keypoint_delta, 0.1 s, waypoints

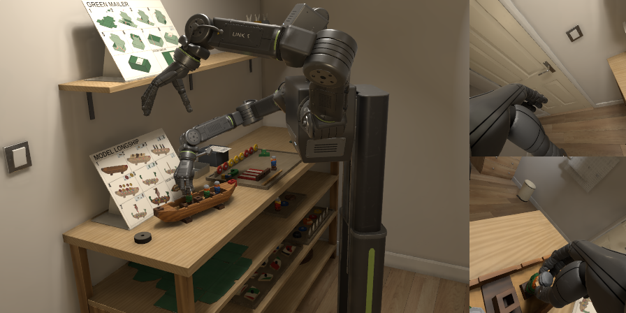R -197 636 1582, 3 100 -3, -25 -2 -97, 15, tips 13 26 104, 20 53 105, 5 54 105, -8 36 47, -18 35 43. L -168 220 1080, 0 100 0, 100 0 4, 81, tips 13 10 103, 18 -89 104, 3 -90 105, -11 -90 102, -24 -88 86. Base. Camera 1574, -1 30 95, 100 4 0

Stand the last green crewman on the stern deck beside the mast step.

R500503493496498494503500522t500506499i499496499m500497498r500500500l501499501 L500500501 B500500501
